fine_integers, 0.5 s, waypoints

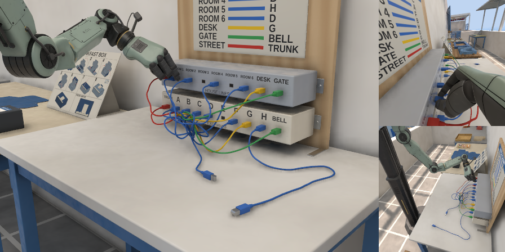R 701 -152 178, 54 -34 -77, -53 -85 1, 0, tips 19 44 148, 21 70 151, 8 54 76, -13 51 67. Base. Camera -422 -690 366, 88 38 -27, 39 -92 -2
70068,-15205,17842,26799,-7575,9707,0,1944,4375,14785,2127,7032,15082,848,5413,7573,-1340,5134,6725,0,0,0

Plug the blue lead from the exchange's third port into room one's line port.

70607,-15472,17739,27038,-7151,9871,0,2463,8084,13083,2991,2944,12953,845,5410,7555,-1341,5137,6715,35,0,-3
